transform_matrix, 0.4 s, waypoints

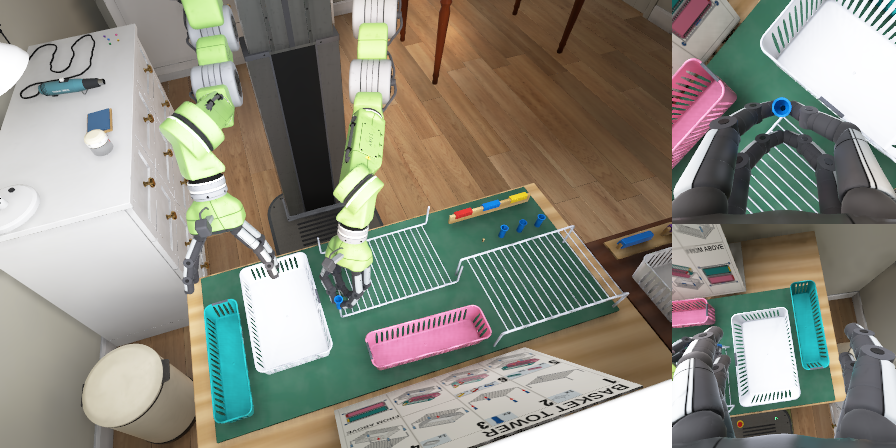R 612 -264 256, 53 -6 -85, -12 -99 0, 126, tips 18 -74 147, 18 74 147, -18 74 147, -18 -74 147. L 632 -74 83, 36 -28 -89, -76 -64 -11, 5, tips 19 9 144, 18 -12 146, -18 -4 145, -18 4 145. Base. Camera 1013 -140 870, -58 11 -80, 28 96 -8
right matrix: 0.842 -0.124 0.525 0.612 -0.107 -0.992 -0.063 -0.264 0.529 -0.004 -0.849 0.256; gripper: 0.126; thumb: 0.018 -0.074 0.147; index: 0.018 0.074 0.147; middle: -0.018 0.074 0.147; ring: -0.018 -0.074 0.147
left matrix: 0.538 -0.760 0.365 0.632 -0.713 -0.641 -0.283 -0.074 0.449 -0.108 -0.887 0.083; gripper: 0.005; thumb: 0.019 0.009 0.144; index: 0.018 -0.012 0.146; middle: -0.018 -0.004 0.145; ring: -0.018 0.004 0.145
base: 0.000 0.000 0.000

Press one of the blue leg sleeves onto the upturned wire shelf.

right matrix: 0.842 -0.124 0.525 0.613 -0.107 -0.992 -0.063 -0.264 0.528 -0.003 -0.849 0.255
left matrix: 0.540 -0.761 0.361 0.633 -0.714 -0.641 -0.282 -0.075 0.446 -0.106 -0.889 0.085; gripper: 0.007; thumb: 0.020 0.011 0.144; index: 0.018 -0.013 0.146; middle: -0.018 -0.006 0.145; ring: -0.018 0.006 0.145
